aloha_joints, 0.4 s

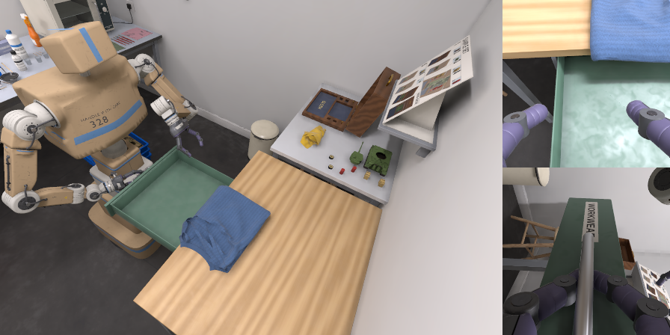R joints 11 40 -89 98 25 24 21, 221 -23 726, 41 91 -3, 2 3 100, 0, tips 0 -6 146, 0 7 146. L joints 48 13 -55 125 16 -114 131, 464 119 941, 72 0 -69, 0 -100 0, 70, tips 0 44 146, 0 -43 147. Torso joints 418. Base. Camera 1040 -517 1795, -27 61 -75, 86 50 10
[0.830, 0.232, -0.955, 2.187, 0.281, -1.996, 2.278, 0.56, 0.000, 0.044, 0.146, 0.000, -0.043, 0.147, 0.189, 0.693, -1.545, 1.707, 0.428, 0.416, 0.366, 0.00, 0.000, -0.006, 0.146, 0.000, 0.007, 0.146, 0.418, 0.000, 0.000, 0.000]

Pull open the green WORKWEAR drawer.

[0.945, 0.318, -1.155, 2.201, 0.526, -1.969, 2.200, 0.56, 0.000, 0.044, 0.146, 0.000, -0.043, 0.147, 0.187, 0.692, -1.545, 1.702, 0.428, 0.418, 0.367, 0.10, 0.000, -0.019, 0.147, 0.000, 0.020, 0.147, 0.419, 0.000, 0.000, 0.000]
